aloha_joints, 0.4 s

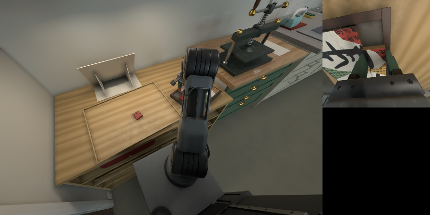R joints 34 39 91 0 50 -142, 480 -285 55, 0 0 -100, 95 30 0, 46. Torso joints 448. Base. Head -27 54. Camera 5 133 666, 52 -27 -81, -46 -89 0
[0.596, 0.686, 1.581, -0.002, 0.873, -2.470, 0.49, 0.448, 0.000, 0.000, 0.000, -0.476, 0.943]

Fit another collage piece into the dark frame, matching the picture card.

[0.599, 0.702, 1.582, -0.002, 0.855, -2.464, 0.46, 0.448, 0.000, 0.000, 0.000, -0.476, 0.942]
